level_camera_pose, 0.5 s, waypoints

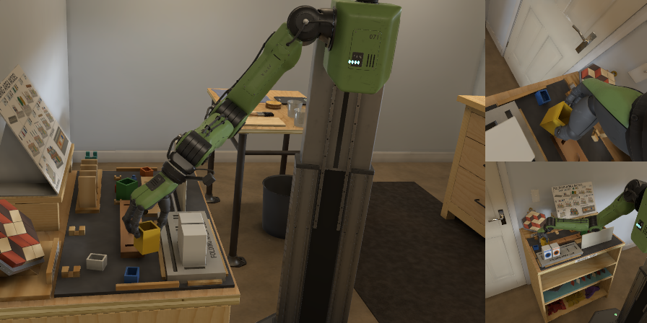R -178 594 1119, -12 98 13, -80 -1 -60, 41, tips 16 17 125, 21 73 125, 3 73 126, -10 40 66. Base. Camera 701, 3 34 94, 100 -8 0
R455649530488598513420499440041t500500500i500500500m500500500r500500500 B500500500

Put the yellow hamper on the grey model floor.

R461648560464593497466484407026t500505500i501498499m500498500
